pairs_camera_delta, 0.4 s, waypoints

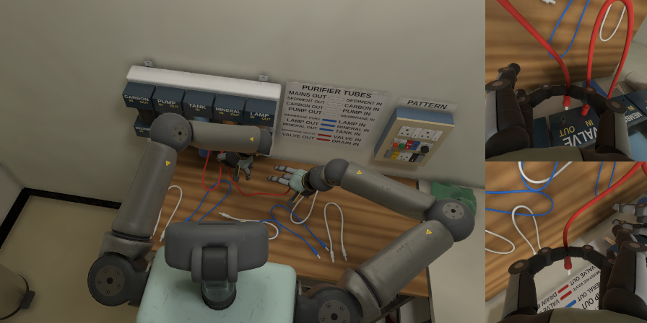R 169 88 1283, -27 17 95, -79 -60 -12, 0, tips 0 -8 129, 23 77 145, 0 9 131, -23 77 146. L -45 16 1349, -31 32 90, -92 -32 -21, 1, tips 0 12 129, 23 -77 145, 0 -7 131, -23 -77 145. Base. Camera 1329, 2 -56 -83

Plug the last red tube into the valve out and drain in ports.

R: position x=-1 y=+0 z=+0 rotation rx=+0.0 ry=+0.5 rz=+0.8 thumb thumb_x=+0 thumb_y=+19 thumb_z=-16 index index_x=+0 index_y=+0 index_z=+0 middle middle_x=+0 middle_y=-30 middle_z=-26 ring ring_x=+0 ring_y=+0 ring_z=+0 | L: position x=+0 y=-4 z=+3 rotation rx=+0.4 ry=-0.1 rz=+0.1 grip=-1 thumb thumb_x=+0 thumb_y=-11 thumb_z=-7 index index_x=+0 index_y=+0 index_z=+0 middle middle_x=+0 middle_y=+17 middle_z=-11 ring ring_x=+0 ring_y=+0 ring_z=+0 | base forward=+0 left=+0 turn_left=+0.0
